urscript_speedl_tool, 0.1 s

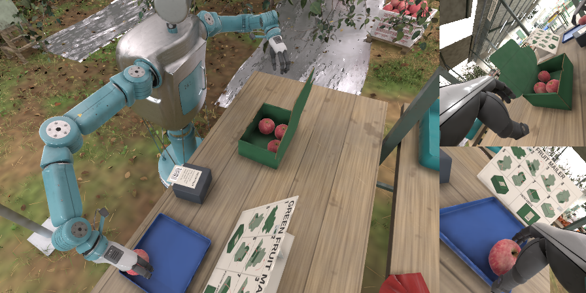R -310 761 163, 0 100 1, 91 0 -42, 92, tips 15 -7 124, 21 100 125, 4 101 125. L 230 607 923, 11 94 -31, -33 33 88, 59, tips 15 -10 124, 22 -84 125, 4 -84 125. Base. Camera 810, -5 78 63, 100 6 0

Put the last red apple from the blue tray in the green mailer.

speedl(in_tool([-0.003, -0.003, 0.013, 0.00, 0.00, 0.00]), a=5) # right
rq_move(11) # right
set_thumb([0.000, 0.000, 0.000]) # right
set_index([0.000, 0.000, 0.000]) # right
set_middle([0.000, 0.000, 0.000]) # right
speedl(in_tool([0.000, 0.000, 0.000, 0.00, 0.00, 0.00]), a=5) # left
rq_move(97) # left
set_thumb([0.000, 0.000, 0.000]) # left
set_index([0.000, 0.000, 0.000]) # left
set_middle([0.000, 0.000, 0.000]) # left
set_base([0.000, 0.000, 0.00])
